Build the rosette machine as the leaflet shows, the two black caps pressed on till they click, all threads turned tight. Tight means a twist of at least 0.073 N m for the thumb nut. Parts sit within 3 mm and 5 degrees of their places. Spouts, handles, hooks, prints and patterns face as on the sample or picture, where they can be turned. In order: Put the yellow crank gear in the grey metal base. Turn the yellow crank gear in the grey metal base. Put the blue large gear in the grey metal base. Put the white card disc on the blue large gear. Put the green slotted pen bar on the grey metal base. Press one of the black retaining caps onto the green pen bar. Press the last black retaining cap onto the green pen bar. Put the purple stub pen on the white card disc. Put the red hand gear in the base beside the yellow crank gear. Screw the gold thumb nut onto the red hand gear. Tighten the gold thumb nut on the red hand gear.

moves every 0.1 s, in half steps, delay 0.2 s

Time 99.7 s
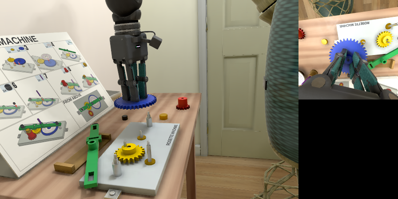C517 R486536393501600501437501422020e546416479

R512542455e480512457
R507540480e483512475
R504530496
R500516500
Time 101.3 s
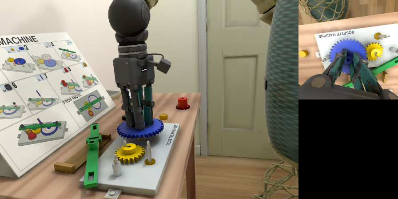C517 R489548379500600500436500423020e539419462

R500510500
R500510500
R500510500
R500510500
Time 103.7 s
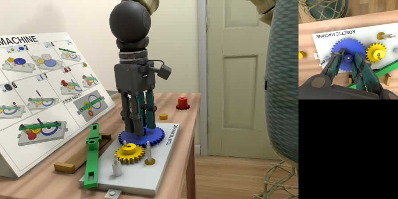C517 R488550380500600500436500423032e538420461

R470466603500506500500e526494585
R467478612500506500540e524500587
R465488618500506498540e522506583
R465494620502508498540e522508581
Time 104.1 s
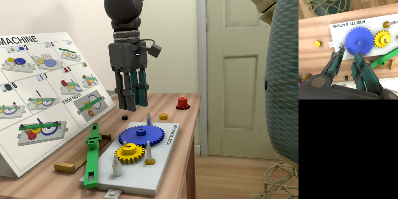C517 R484540395500600500434500425032e544417477

R467494620502508500540e523510577
R469496619502506500532e527510575
R475498621502508500500e529512575
R479498623502508500500e533512573
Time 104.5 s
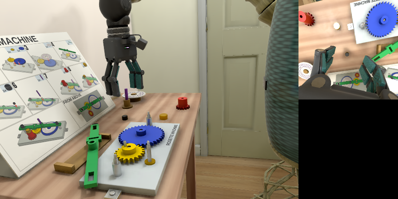C517 R476538422500600500430500429090e549419495

R491496622502506500500e541510572
R503498620502506502500e547508570
R519508609502506502500e549506564
R528522595500506500500e542508556
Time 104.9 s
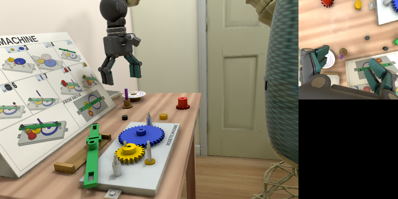C517 R472537449501600500426500432106e557422512

R525544567e522514537
R518560539502504500500e497518520
R509560518
R502548506502502500500
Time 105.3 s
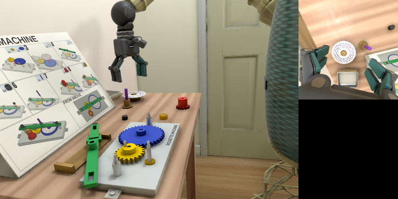C517 R477542470500600499424499435106e565425525

R502530502
R502514500
R502506500
hold
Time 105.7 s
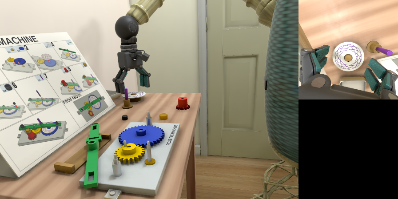C517 R478553473500600500423500437106e562428526

hold
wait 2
R498502498
R498506498
R498512498500502500500
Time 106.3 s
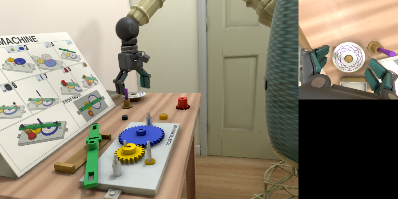C517 R478554473500600500423500437106e562428526

R500514498
R500510500
R500506500
hold
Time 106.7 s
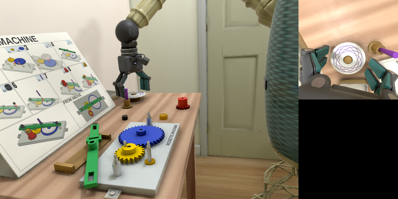C517 R478556473500600500422500437106e560428525

hold
R500500498500500500486
hold
hold
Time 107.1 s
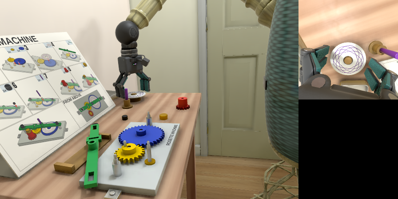C517 R478557473500600500422500437106e560429525

R500498500500500500497
R500498500500500500490
R500500500500500500505
R500500500500500500509
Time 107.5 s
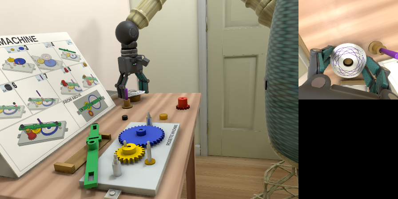C517 R478557473500600500422500437087e560429525

Re502506506
hold
hold
hold
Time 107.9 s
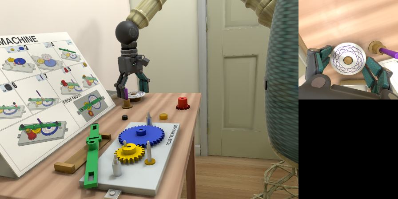C517 R478557473500600500422500437095e560429525

hold
R500496500
R500492500
R500486500
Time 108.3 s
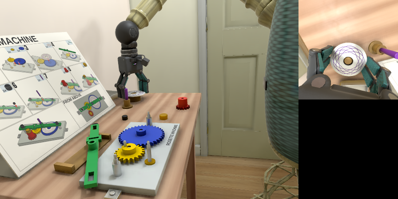C517 R478557473500600500422500437092e560429525

R500486500
R500492498
hold
hold
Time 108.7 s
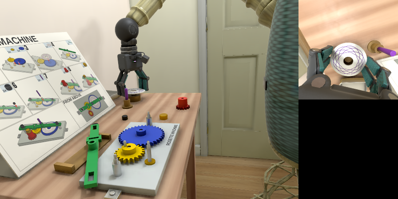C517 R478554473500600500422500437092e561428525

hold
R500492500
R500482500
R498462496e516490503
R495446488e520484499
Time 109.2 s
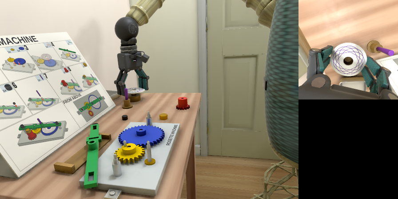C517 R478553473500600500422500437092e561428525

R489434470e511478483
R480432449500502500500e499476468
R473452421e476480449
R474478399e455486432
